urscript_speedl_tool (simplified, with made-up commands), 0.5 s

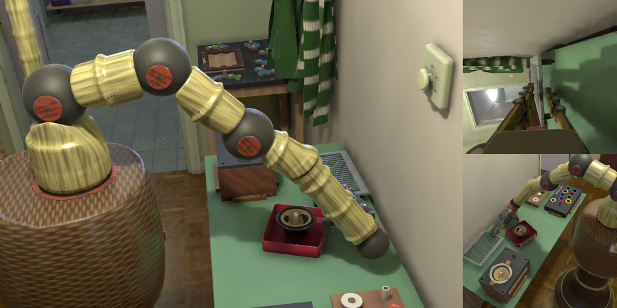R 240 916 1308, -10 18 98, 1 98 -18, 27. Base. Camera 956, -4 50 86, 100 7 0

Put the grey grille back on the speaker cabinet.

speedl(in_tool([0.000, -0.001, 0.011, 0.00, 0.00, 0.00]), a=5)
rq_move(255)
set_base([0.000, 0.000, 0.000])
